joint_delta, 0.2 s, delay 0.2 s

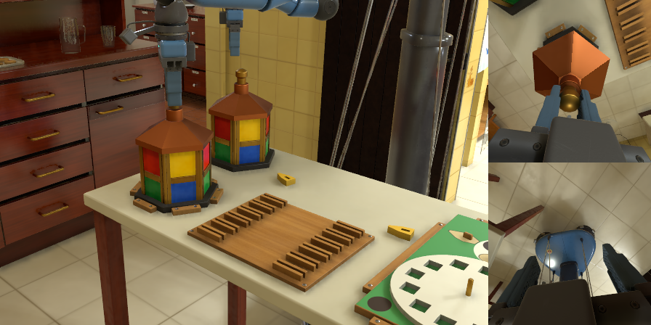R joints -17 7 107 0 -114 17, 449 -105 205, 0 0 -100, 0 -100 0, 94. L joints 29 44 51 0 -95 160, 600 507 217, 0 0 -100, -16 99 0, 29. Torso joints 831. Base. Camera 519 1627 526, -6 -92 -38, -100 6 1

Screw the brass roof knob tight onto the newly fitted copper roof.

R499500500500500501500 L501501496500503035472 B500500500
